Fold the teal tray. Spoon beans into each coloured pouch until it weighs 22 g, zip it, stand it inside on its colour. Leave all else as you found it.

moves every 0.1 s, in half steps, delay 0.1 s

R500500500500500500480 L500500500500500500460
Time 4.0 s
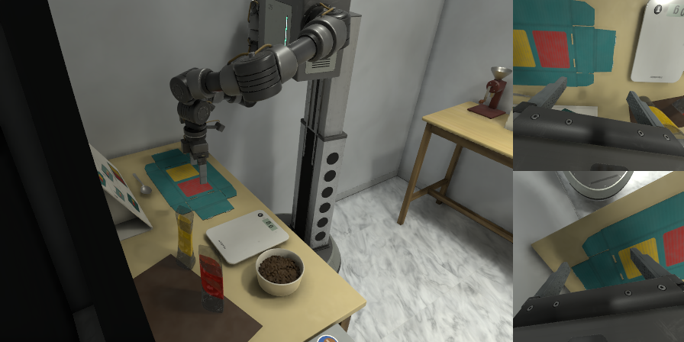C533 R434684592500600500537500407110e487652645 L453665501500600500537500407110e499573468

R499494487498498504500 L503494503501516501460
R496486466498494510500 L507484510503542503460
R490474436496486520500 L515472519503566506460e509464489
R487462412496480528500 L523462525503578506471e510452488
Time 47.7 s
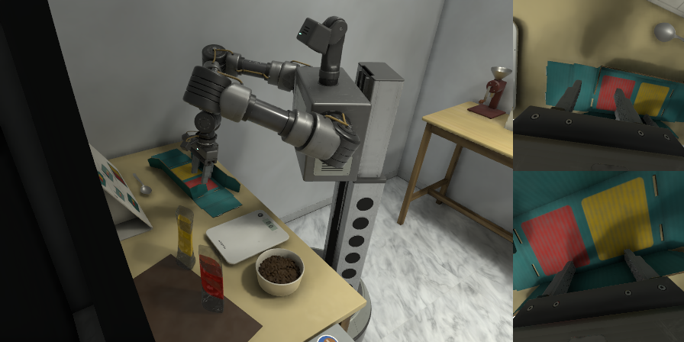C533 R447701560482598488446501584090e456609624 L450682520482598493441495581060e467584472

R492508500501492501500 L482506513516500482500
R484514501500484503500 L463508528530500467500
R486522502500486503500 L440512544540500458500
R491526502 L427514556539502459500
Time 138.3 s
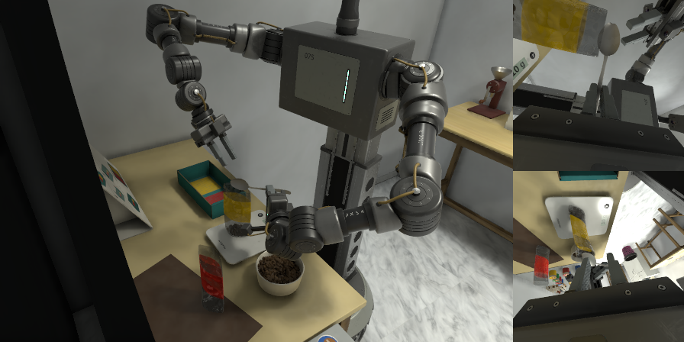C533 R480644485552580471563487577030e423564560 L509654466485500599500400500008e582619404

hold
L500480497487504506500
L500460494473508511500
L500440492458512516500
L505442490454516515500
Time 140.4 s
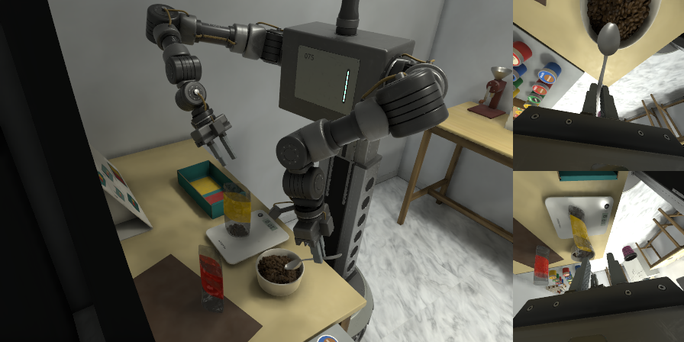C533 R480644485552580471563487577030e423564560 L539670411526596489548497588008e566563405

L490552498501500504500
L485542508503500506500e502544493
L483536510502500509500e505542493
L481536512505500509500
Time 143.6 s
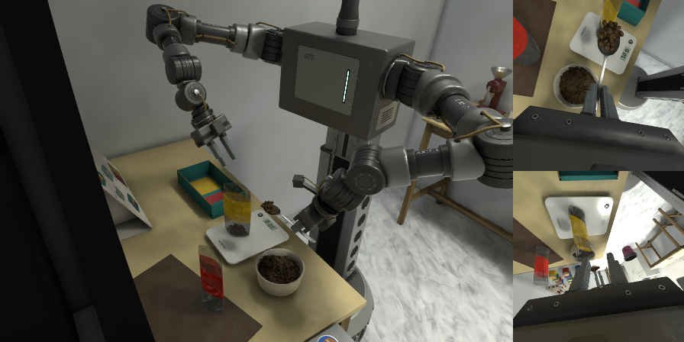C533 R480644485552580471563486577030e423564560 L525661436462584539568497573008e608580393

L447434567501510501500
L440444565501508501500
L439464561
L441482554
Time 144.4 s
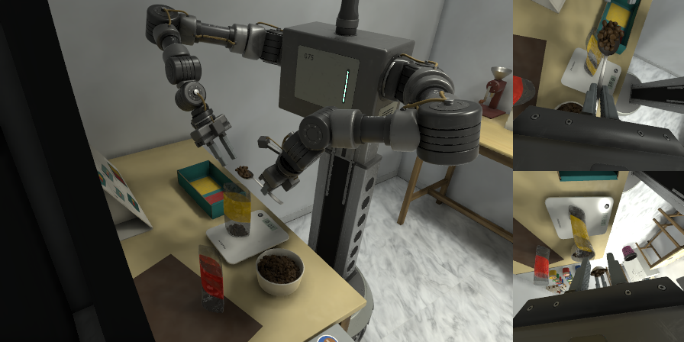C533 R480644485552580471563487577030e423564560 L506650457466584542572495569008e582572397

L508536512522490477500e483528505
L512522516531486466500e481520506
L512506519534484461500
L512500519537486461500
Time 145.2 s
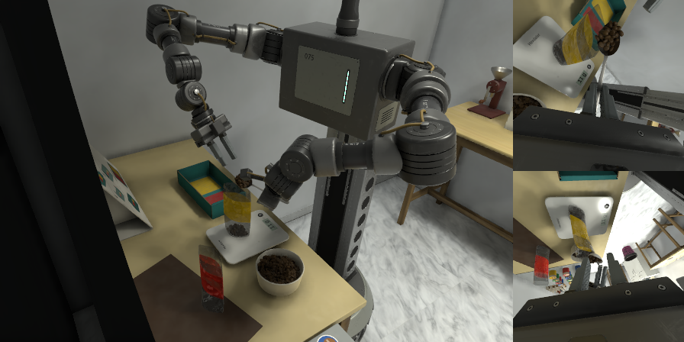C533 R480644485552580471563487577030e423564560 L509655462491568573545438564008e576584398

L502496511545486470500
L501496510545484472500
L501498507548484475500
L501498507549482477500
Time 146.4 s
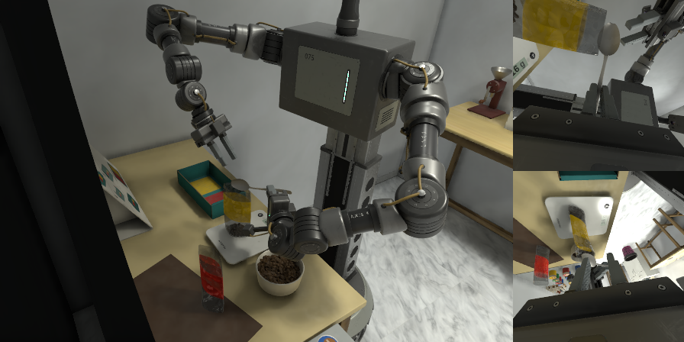C533 R480644485552580471563487577030e423564560 L509654465483500599500400500008e585620403

hold
hold
hold
hold
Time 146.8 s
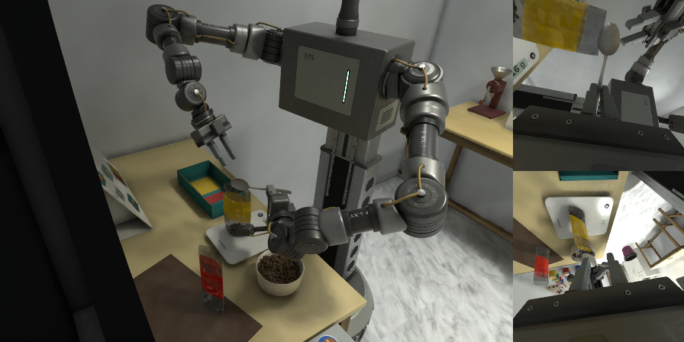C533 R480644485552580471563486577030e423564560 L509654465483500599500400501008e585620403

hold
hold
L500496500497502500500
L500480500487506504500
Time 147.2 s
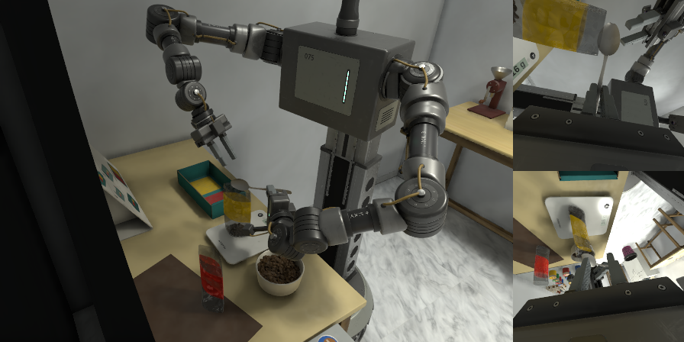C533 R480644485552580471563486577030e423564560 L509654465483501599500400501008e585619403

L500460497476512509500
L499444493465516513500
L502440487460518512500
L514456474454518506500
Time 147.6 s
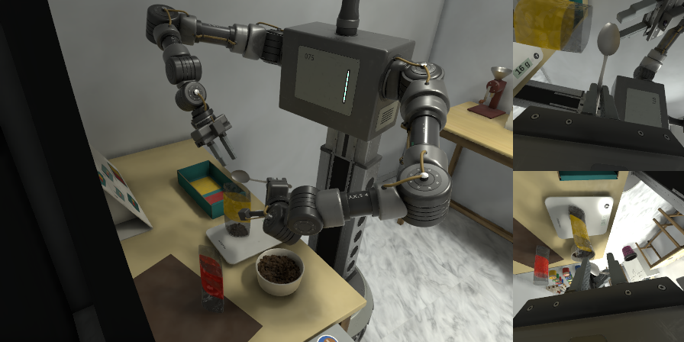C533 R480644485552580471563486577030e423564560 L509646464491517598507402518008e582609400

L529478455449518500500
L546496431439520496500
L555506415431524492500
L561514404424528491500
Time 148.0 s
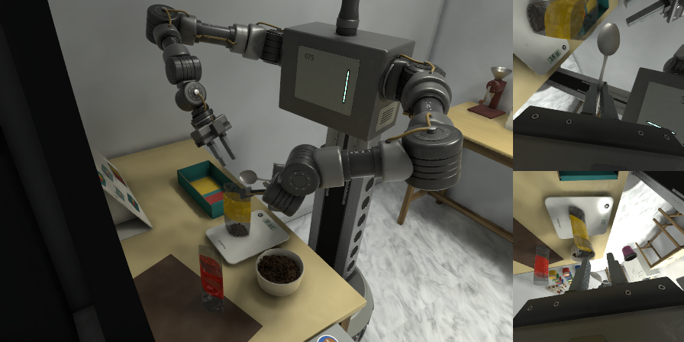C533 R480644485552580471563486577030e423564560 L515642454503552586511415551008e578585398

L560524402423530492500
L560536400424532494500
L560548397424534494500e470422533
L560562397427536494500
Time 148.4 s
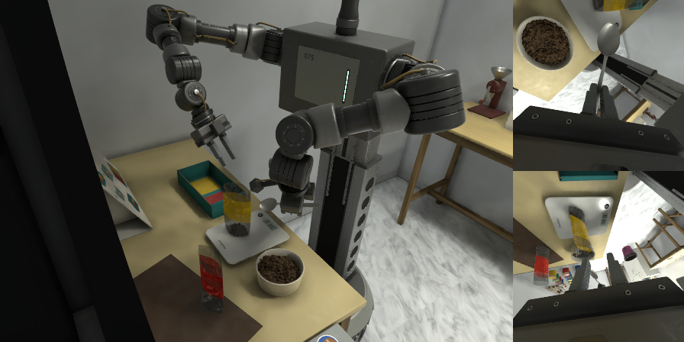C533 R480644485552580471563487577030e423564560 L527647435520586547522449583008e573561402

L556570401430538494500
L546568417441534497500
L534562439455526498500
L527564470475514499500
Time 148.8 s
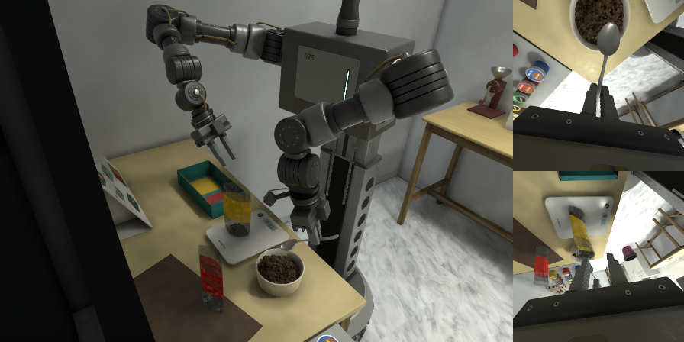C533 R480644485552580471563486577030e423564560 L538660417528596500541488590008e567555407

L523570495489506499500e491564487
L518570508e502566482
L511564512e499560487
L499552511501500504500e492544497
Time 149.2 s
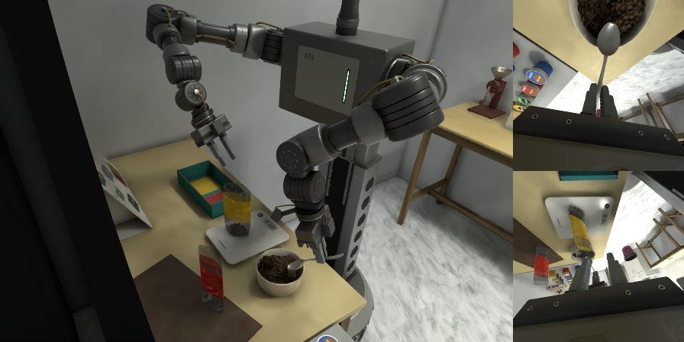C533 R480644485552580471563487577030e423564560 L542673415528596491545495589008e565565405

L490542512503500506500
L484536512504500507500
L481536512504500507500e505542493
L477534513506500513500e518544487
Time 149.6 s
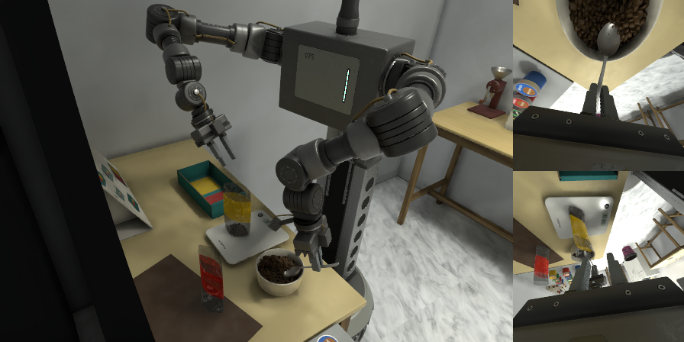C533 R480644485552580471563487577030e423564560 L540681418525597493545495589008e564572404

L475532514512500519500e534540480
L475526514518500529500
L478522515524500538500
L487512509525500545500
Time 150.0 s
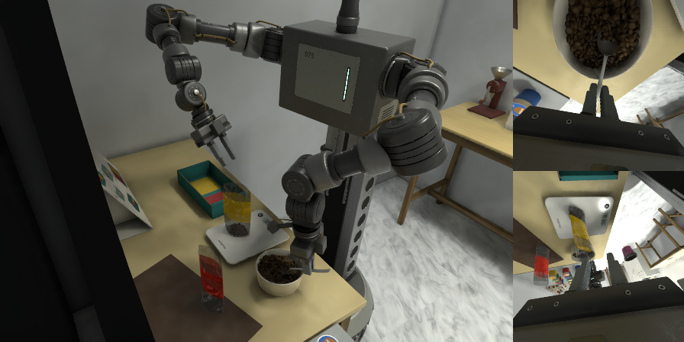C533 R480644485552580471563486577030e423563560 L535687420510599502546493588008e569580401

L497504503526500547500
L504498496526500547500
L505494490526500547500
L504494483526500547500
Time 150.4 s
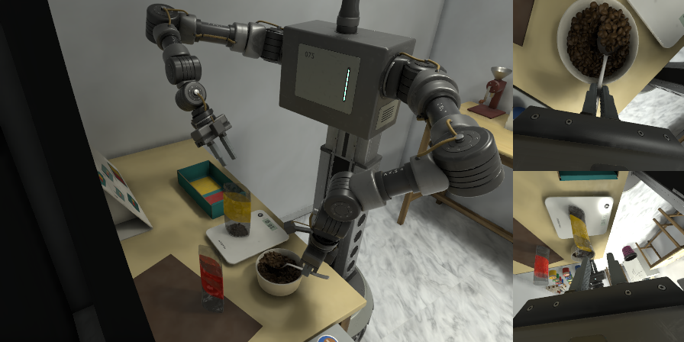C533 R480644485552580471563486577030e423563560 L534688421480596519548493587008e593586394

L502492479526500544500
L505480479518500529500
L505468485
L502472493
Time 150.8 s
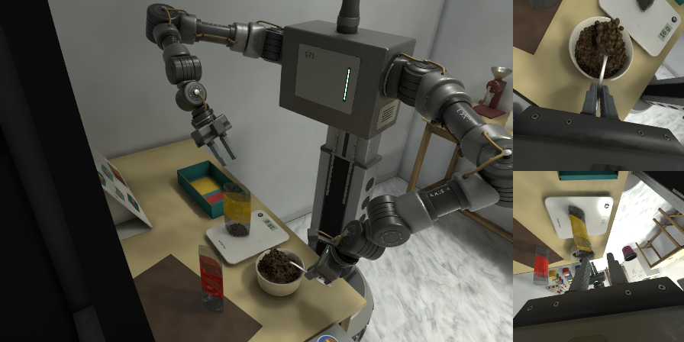C533 R481644485552580471563487577030e423563560 L535686417458585532550493586008e615591394

L500488500500500500500
hold
hold
L501500499
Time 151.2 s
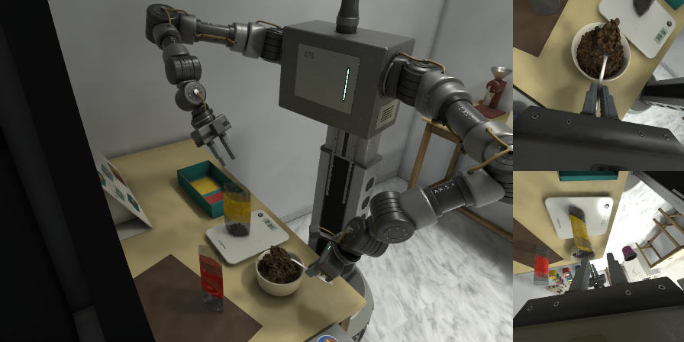C533 R480644485552580471563486577030e423563560 L535683416457585532550493586008e617590394

hold
hold
hold
L495492510500504500500
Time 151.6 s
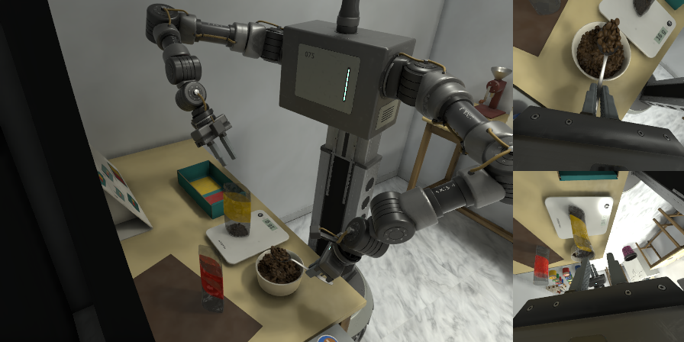C533 R480644485552580471563487577030e423563560 L535683416457585532550493586008e617590394

L492482521500508500500
L487466536500514500500
L481452547500518500500
L472438558500520500500
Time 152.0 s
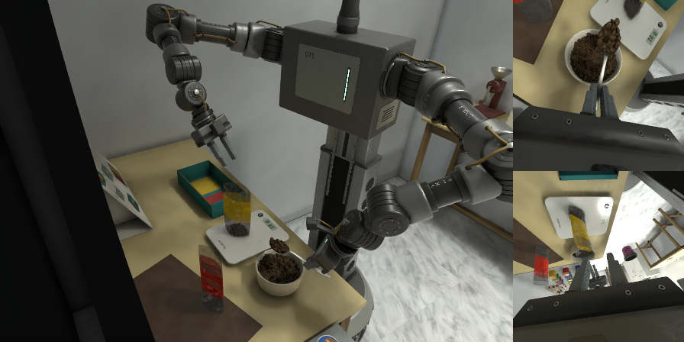C533 R480644485552580471563486577030e423563560 L533679421460585535556493583008e615588394

L467428565500520500500
L464424568500520500500
L460420566501518501500
L459424565500516500500e443450503
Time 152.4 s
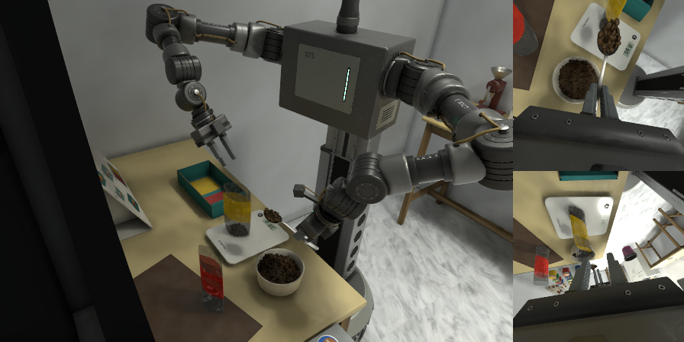C533 R480644485552580471563486577030e423563560 L527665433465585539566493574008e608581393

L453426564500514500500e436450507
L447434567500510500500e429456511
L442444567503506500500e429466514
L440464562
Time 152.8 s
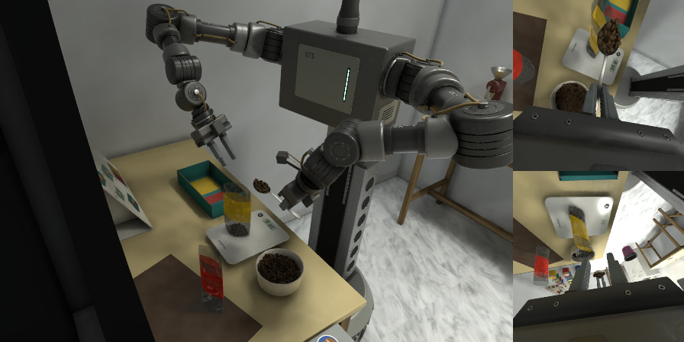C533 R480644485552580471563486577030e423563560 L517651446468585542572493569008e596572394

L442482555
L456500540
L469514528501498499500
L487532515506494495500
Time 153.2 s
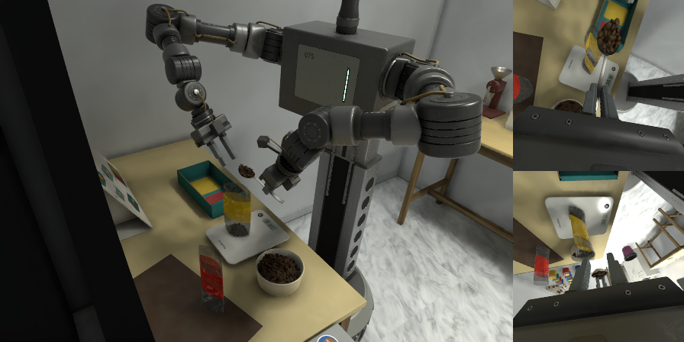C533 R480644485552580471563487577030e423564560 L507648456469585543573492568008e582569397

L499542511513492488500
L511538512522490477500
L513522515531488466500
L513508518536486462500
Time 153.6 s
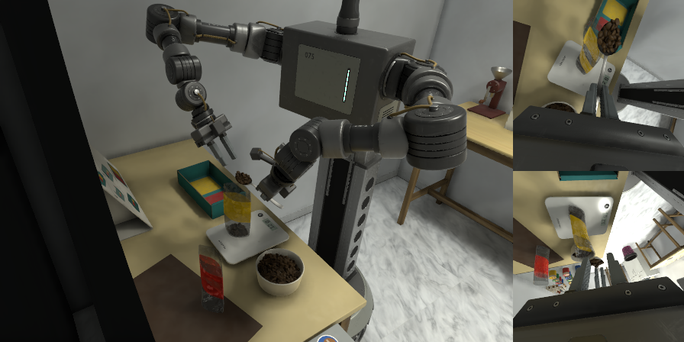C533 R480644485552580471563487577030e423564560 L507655459476583551567477570008e577575398

L510500517537486461500
L508496517539486462500
L506494513541486462500
L505494512543486464500
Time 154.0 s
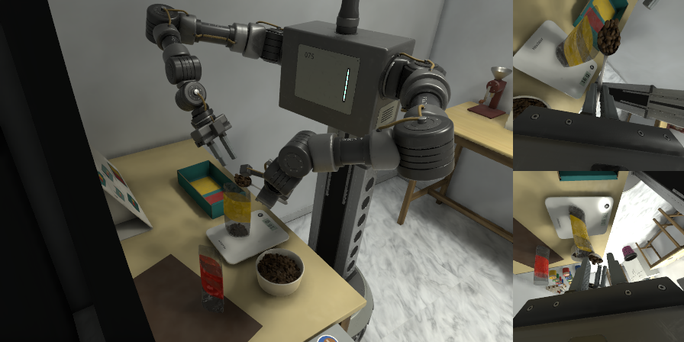C533 R480644485552580471563487577030e423564560 L509655462491571569549443565008e574581399

L504494510543486467500
L502496511545486470500
L501496510545484472500
L501498507548484475500
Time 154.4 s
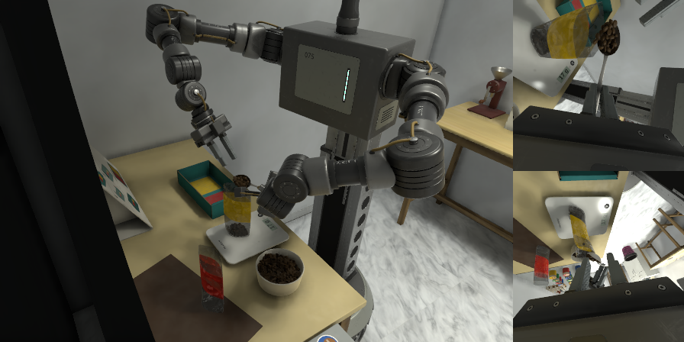C533 R480644485552580471563487577030e423564560 L509654464497548587528416547008e573591400

L501498504549482477500
L501498504551482478500
L500498506549482480500
L500498506545484481500
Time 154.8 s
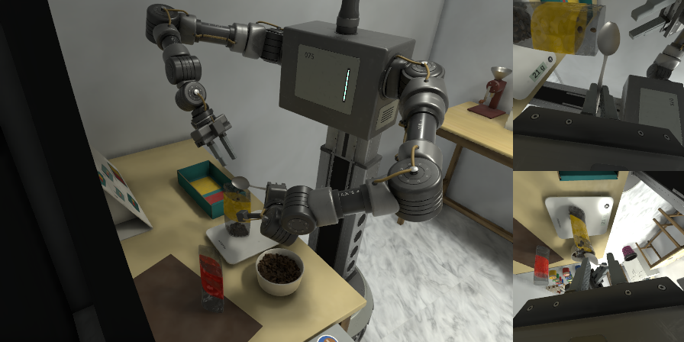C533 R480644485552580471563487577030e423564560 L509654465491518598509402519008e578606401

L500498503539488483500
L499498501524492491500
hold
hold
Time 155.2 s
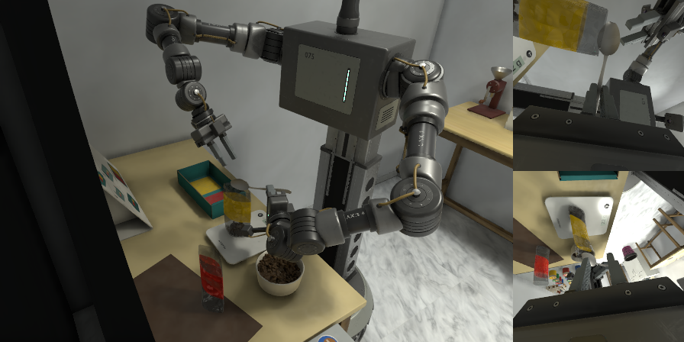C533 R480644485552580471563487577030e423564560 L509654466484497599499400496008e583620404

L500500500500500500500
hold
hold
hold
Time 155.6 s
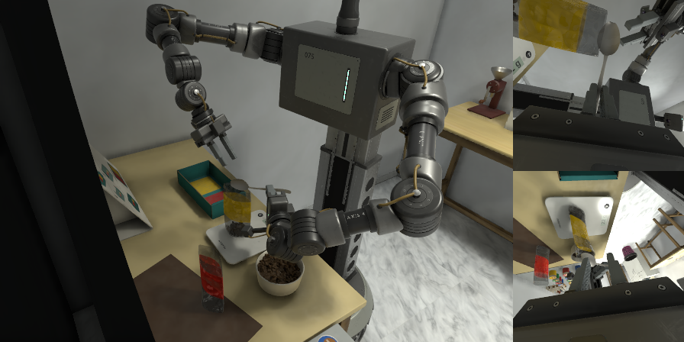C533 R480644485552580471563487577030e423564560 L509654466484497599499400496008e583620404

hold
hold
R507480493496494501536 L500478500484506506500
R514460482491488505500 L500458497468510513500
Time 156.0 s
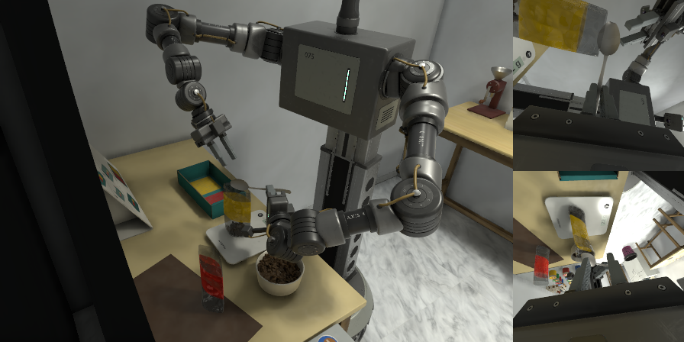C533 R480644485552580471563487577030e423564560 L509654466484497599499400497008e583620404

R524440467485480511500 L502440493457514518500
R533438456484476515500 L508446490455514516500
R539462448485476513500e525462442 L522464485460508512500
R539502445490482509500e526490428 L544492477466498504500
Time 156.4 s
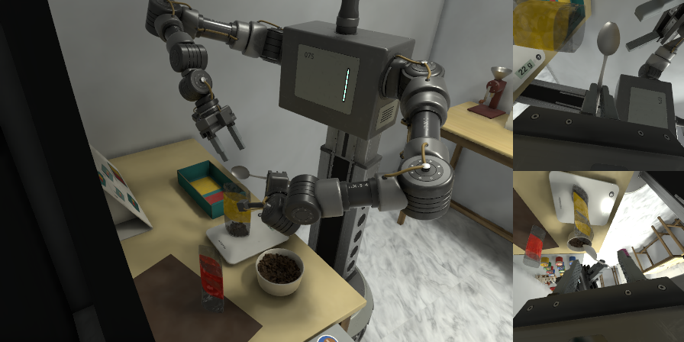C533 R485633478550581471552499585066e426557555 L509643465492524597511404525008e581604399

R534550451498490504500e519524426 L572516467469486501500
R529580457e516548429 L588522457464478503500e626466475
R520580471504498502500 L584518462473474506500e633476482
R514562482503500500500 L562510470483474508500
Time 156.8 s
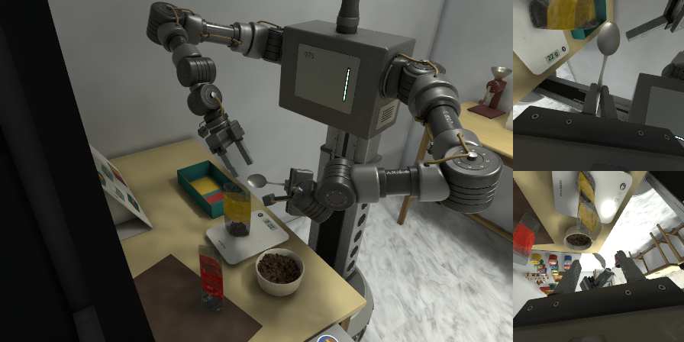C533 R492643469550582473546501589066e430559541 L523646458482545587508412547008e597595394

R505534493 L535506485493482507500
hold
R496502501
hold
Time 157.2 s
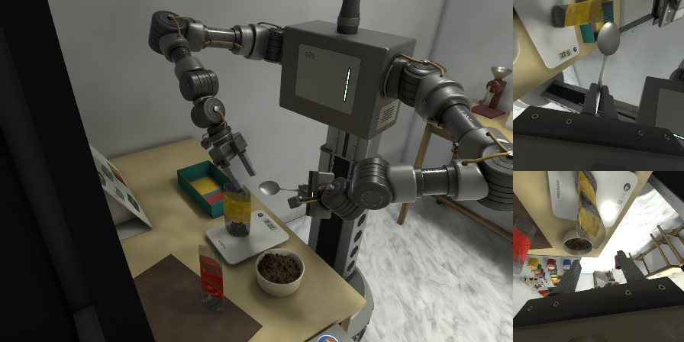C533 R493649467550583474546500589066e431565536 L530647455471549582506415553008e613593394

hold
R501520501
R500542500 L501498501
R499560501
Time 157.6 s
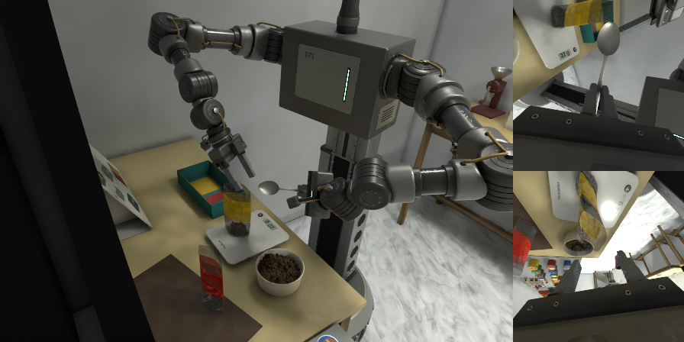C533 R493652467550583474546500589066e431566536 L530647455471549582506415553008e613593394

R497562500500502500500
R497562500
R500554500
R501534501
